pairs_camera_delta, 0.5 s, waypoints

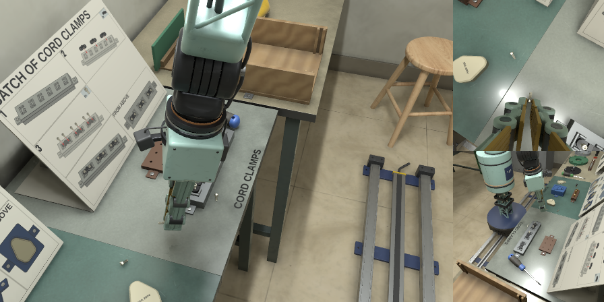R -100 124 798, -21 72 66, -12 -69 71, 7. Camera 726, 0 -70 -71

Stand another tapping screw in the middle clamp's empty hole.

position x=+10 y=-24 z=+12 rotation rx=-15.4 ry=+30.1 rz=+36.3 grip=-7
